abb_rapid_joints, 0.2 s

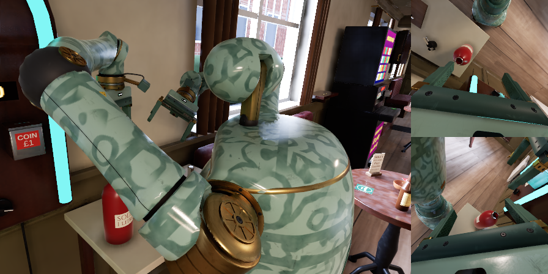R joints 15 124 -5 129 -19 61 42, 326 -216 397, 9 80 -59, 80 29 52, 110. L joints 132 0 -98 75 -90 114 -144, 408 -56 413, 0 0 -100, 0 100 0, 110. Torso joints 385. Base. Camera -11 524 647, 26 -91 -32, -95 -29 6
T_ROB_R: MoveAbsJ [14.8,124.5,-4.8,128.6,-19.0,60.7,42.4], vmax, fine, tool0;
T_ROB_R: g_MoveTo 110.0;
T_ROB_L: MoveAbsJ [131.5,0.0,-97.5,74.8,-90.4,114.0,-144.1], vmax, fine, tool0;
T_ROB_L: g_MoveTo 110.0;
Set_torso [384.6];
Set_base [0.0,0.0,0.0];

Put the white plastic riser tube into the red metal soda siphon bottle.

T_ROB_R: MoveAbsJ [15.3,126.6,-2.2,126.9,-34.5,71.5,46.6], vmax, fine, tool0;
